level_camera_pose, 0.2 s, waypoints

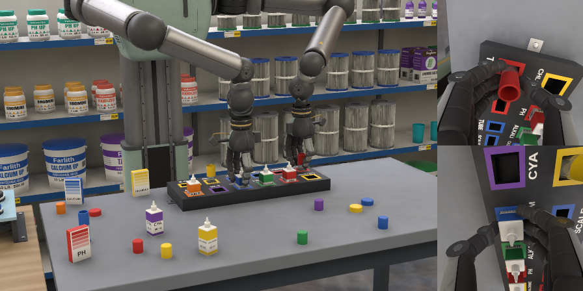R 54 544 1714, 0 100 1, -32 0 95, 28, tips 0 -22 145, 23 17 146, 0 24 148, -23 18 147. L 245 545 1868, 1 100 1, 47 1 -88, 21, tips 0 19 145, 23 -14 146, 0 -19 147, -23 -14 146. Base. Camera 608, -1 25 97, 100 3 0
R513636678500600501468500595028t500500500i500500500m500500500r500500500 L561636717501600501547501412021t500500500i500500500m500500500r500500500 B500500500

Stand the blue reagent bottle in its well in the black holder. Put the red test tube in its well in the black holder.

R514636678500600500467500595026r500501500 L561636717501600501547501412020t500500501 B499500500
